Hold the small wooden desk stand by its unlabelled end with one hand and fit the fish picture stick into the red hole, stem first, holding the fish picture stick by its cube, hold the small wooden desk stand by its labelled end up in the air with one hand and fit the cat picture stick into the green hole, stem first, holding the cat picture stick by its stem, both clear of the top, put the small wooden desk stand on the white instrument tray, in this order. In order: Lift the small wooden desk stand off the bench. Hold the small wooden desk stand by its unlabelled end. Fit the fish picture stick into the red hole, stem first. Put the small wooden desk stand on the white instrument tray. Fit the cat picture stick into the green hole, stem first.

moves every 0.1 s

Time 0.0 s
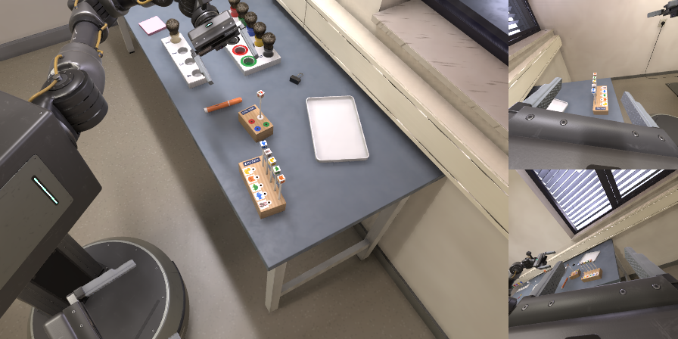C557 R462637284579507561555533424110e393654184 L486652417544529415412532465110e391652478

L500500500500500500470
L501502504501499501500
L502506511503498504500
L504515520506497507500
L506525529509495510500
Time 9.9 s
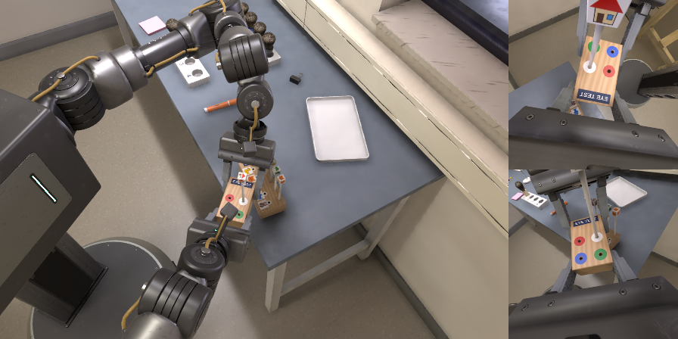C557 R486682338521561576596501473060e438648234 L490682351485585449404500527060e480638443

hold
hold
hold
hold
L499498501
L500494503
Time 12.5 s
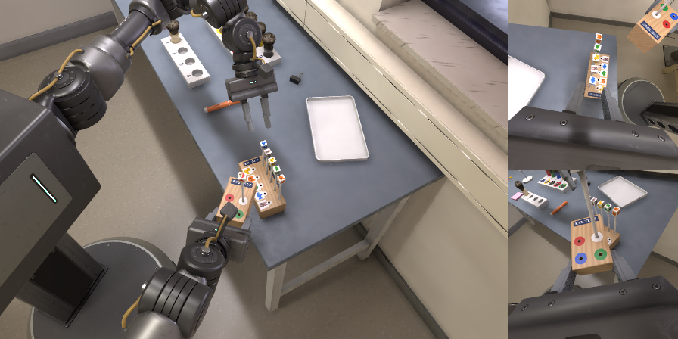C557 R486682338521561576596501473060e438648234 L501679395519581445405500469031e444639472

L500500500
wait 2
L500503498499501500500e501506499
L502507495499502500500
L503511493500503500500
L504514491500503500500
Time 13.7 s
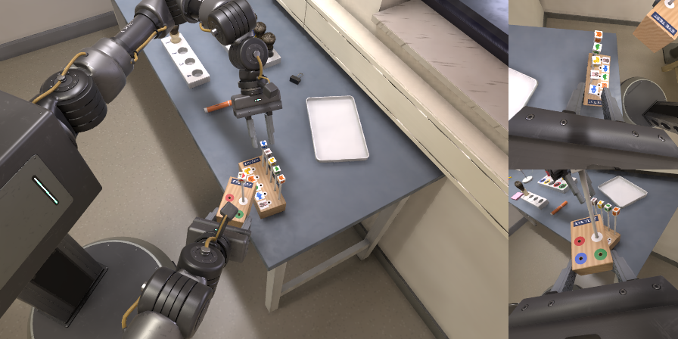C557 R486682338521561576596501473060e438649234 L503688389516581443404500473031e448641470

L501504497
hold
hold
L499500500500500500468
hold
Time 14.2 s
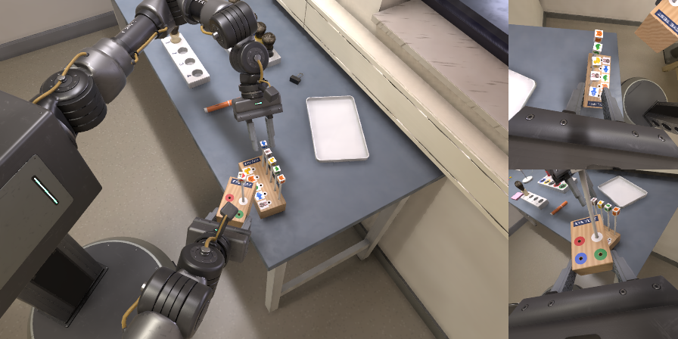C557 R486682338521561576596501473060e438649234 L504689388516581443404500473031e448641470

L500500499
hold
hold
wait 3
R501499499500502500500 L500496500
R502499498500505500500 L500492500
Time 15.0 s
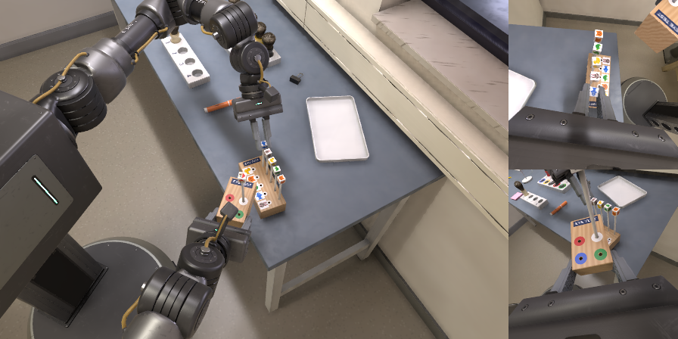C557 R486682338522562576596501472060e438649234 L504689388516581443404500473014e449641469

R505498497500509500500 L499486500
R507498495501513499500 L499481500
R508498494501515499500 L499476500
R508498494500517500500 L498472498
R509498494500517500500 L494467492
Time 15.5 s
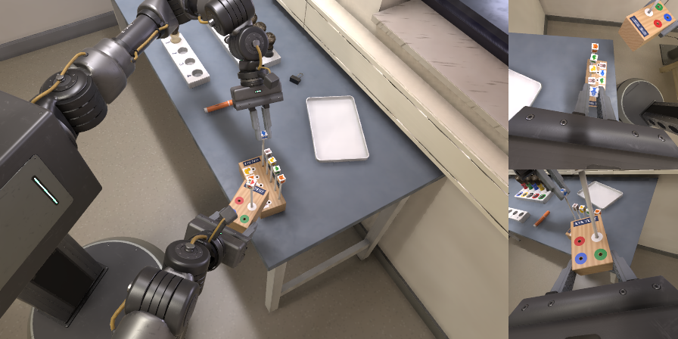C557 R490681336537561570588501452060e438649233 L503679388516581443404500473014e450639468

R508498494500517499500 L488463486500499500500
R508499493500517499500 L482461477500497500500
R508498493500517500500 L478462470500496501500
R508498493500516500500 L481464465500496501500e526480481
R507498494500514500500 L487466462500496500500e527472477
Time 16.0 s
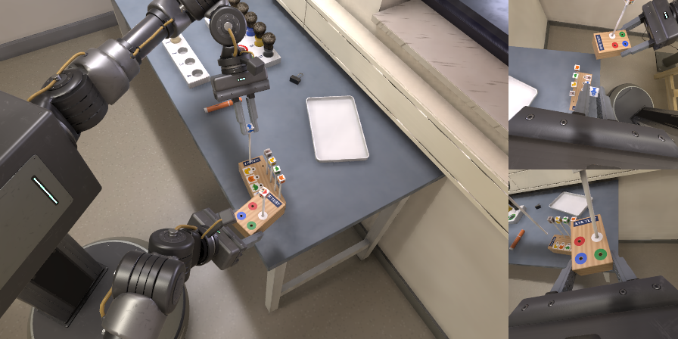C557 R495680332559561553566500425060e439647236 L495658375519581444405500467014e461633461

R505498496500511500500 L495466459500496500500e529466470
R503499497500507499500 L502467456500496500500e527462467
L505467456499496500500e520458466
R500499499500501500500 L505468458499496500500e512455468
L504475463500497500500e506460473
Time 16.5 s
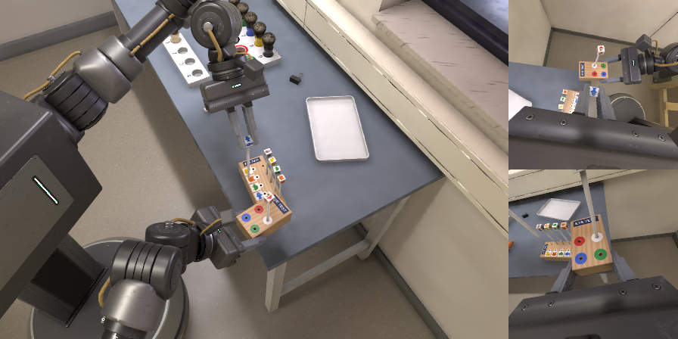C557 R497680331565561545557500418060e440645239 L495640353523581446408499460014e473612444

R499499500 L504485468500498499500e503468477
L507497471e503478481
L510505474
L509509481
L506510487
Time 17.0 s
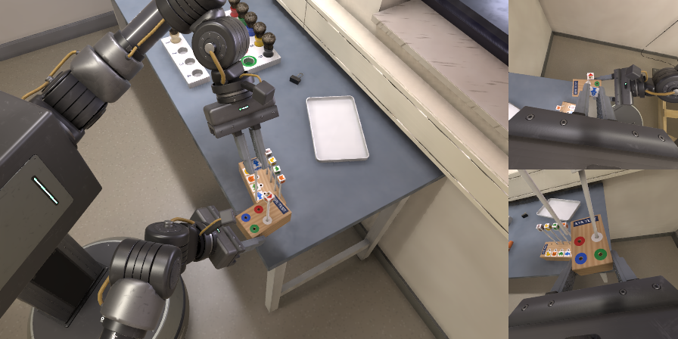C557 R496680331565562545557500418060e440645239 L499639338524581447409500459014e476601433

L503507494
L500505498
hold
hold
hold
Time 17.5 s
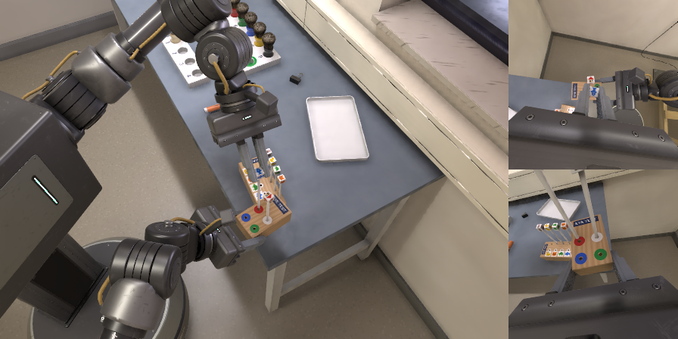C557 R496680331565562545557500418060e440645239 L500641336525581446409500459014e477602432

hold
hold
hold
L500501500
L500502500500500501500
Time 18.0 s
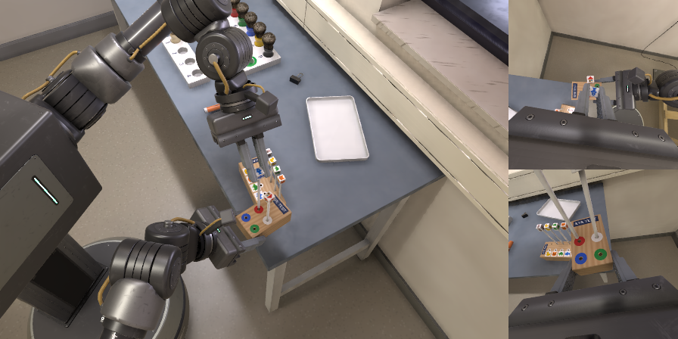C557 R496680331565562545557500418060e440645239 L500641336525581446409500459014e477602432

L500503500
L500504500
L500504500
L500504500
L500504500
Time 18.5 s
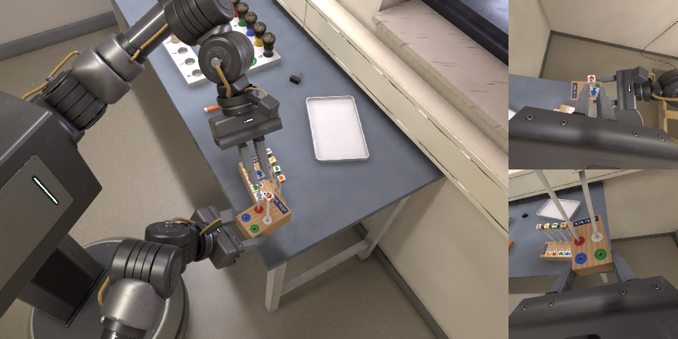C557 R496680331565562545557500418060e440645239 L500643336524581446409499459014e478604433

L499504500
L499505500
L499505500
L500505499
L500505499
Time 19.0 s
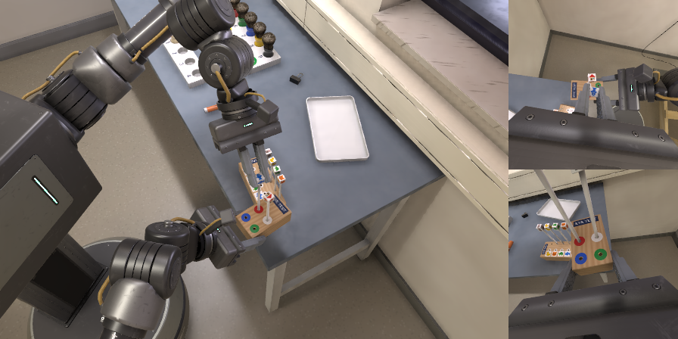C557 R496680331565562545557500418060e440645239 L500646336524581446409499459014e478605433

L499505500
L499505500
L499505500
L500505500
L500505500
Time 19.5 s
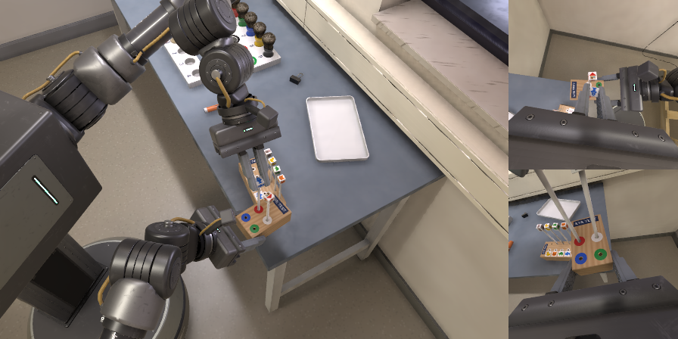C557 R496680331565562545557500418060e440645239 L500649336524581446409500459014e479607433

L500505500500500501500
L499506500
L499505500
L499505500
L499504500
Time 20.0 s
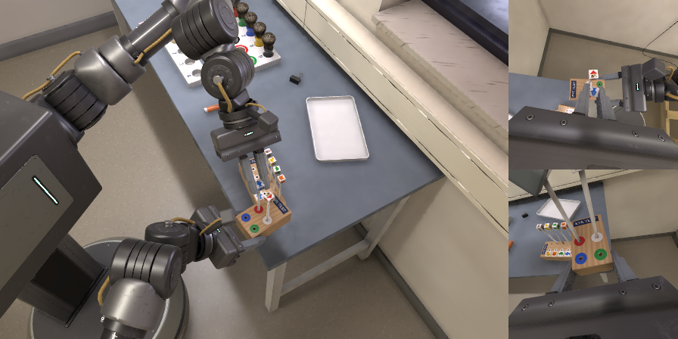C557 R496680331564562545557500418060e440645239 L500652336524581446409499459014e479608433

L500503500
L500502500
hold
hold
L499501500500500500511
hold
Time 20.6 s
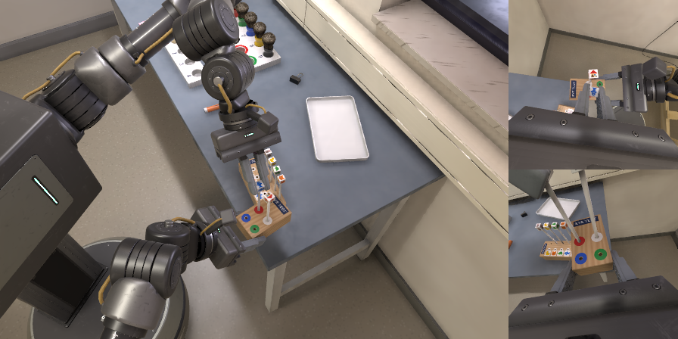C557 R496681331564562545557500418060e440645239 L500653336524581446409499459014e479609434

hold
R500498500501500499500
hold
hold
L499498501
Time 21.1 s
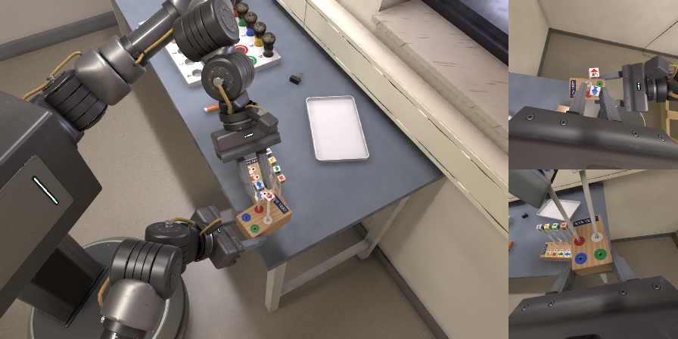C557 R497680331565561545557500418060e440645239 L500653336523581446409499459025e479609434

L498494503
R499499500 L496489507
R499499500500499500500 L495484512500501500500
R498496500500496499500 L494486514499505499540
R496493501500492499500 L495494514497509498540
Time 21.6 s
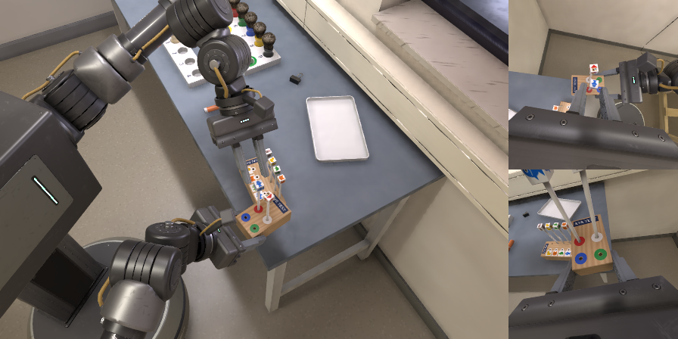C557 R496680331564561547559500419060e440645238 L498647341522580445408499461025e476609438

R494490502500488500500 L496502513496513498540
R493487502500484500500 L496507512495516499540e489522524
R493486502501482500500 L496510512494518499533e488523523
R492485502501482499500 L496511512493518499500
R491485502500482499500 L496511512494518499500
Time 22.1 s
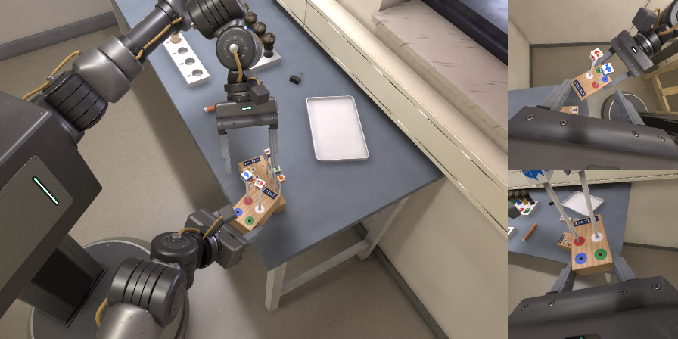C557 R493674332550561561578500437060e438644232 L496650347509575434401499487078e471620450

R491485502500482500500 L496510512494518500500
R492485502501482500500 L496510512494518500500
R492485501501482499500 L496510513494517501500
R493488500501485499500 L496509511494514501500
R494491500500490500500 L497506507496510501500
